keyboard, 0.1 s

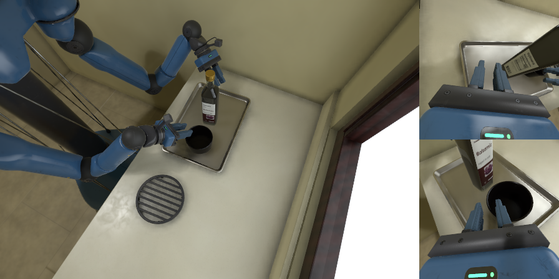R -97 753 405, 67 59 45, 60 -8 -80, 30. L 37 711 611, 49 62 -62, -68 -17 -71, 23. Camera 828, 0 90 43, 100 0 0

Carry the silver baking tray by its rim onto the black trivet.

R> a2 r2 s3 k3 q2 l2 x8
